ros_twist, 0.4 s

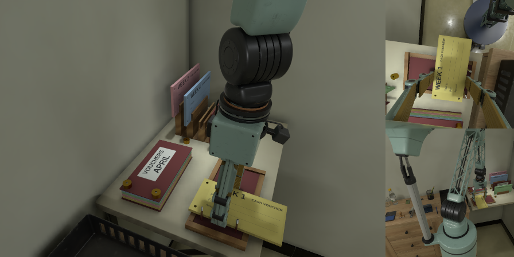R 502 -332 46, 4 0 -100, -1 100 0, 104. Camera 423 61 510, 33 -76 -57, -92 -40 1

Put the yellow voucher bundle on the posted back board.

twist: {linear: {x: 0.000, y: -0.004, z: 0.098}, angular: {x: -0.01, y: 0.02, z: 0.66}}
gripper: {position: 0.099}
